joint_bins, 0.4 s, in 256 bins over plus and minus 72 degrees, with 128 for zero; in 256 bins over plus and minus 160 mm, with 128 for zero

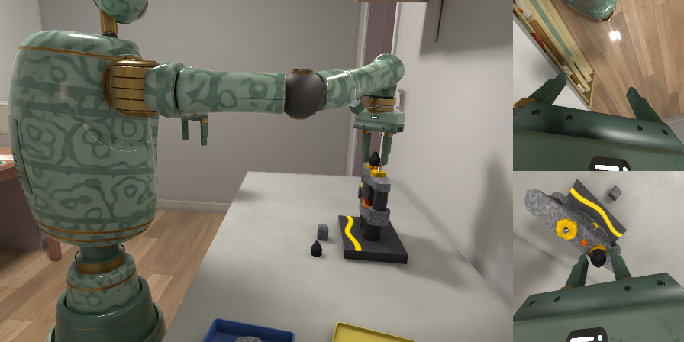R joints 95 41 -76 55 -142 123 137, 604 -394 217, 0 0 -100, -21 98 0, 40. L joints 103 56 -96 128 125 -105 114, 382 220 183, 0 0 -100, -15 99 0, 110. Torso joints 328. Base. Camera -146 -972 422, 54 80 -26, 83 -55 2

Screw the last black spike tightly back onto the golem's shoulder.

142 131 118 131 132 137 96 93 128 128 128 128 128 128 128 255 128 128 128 128
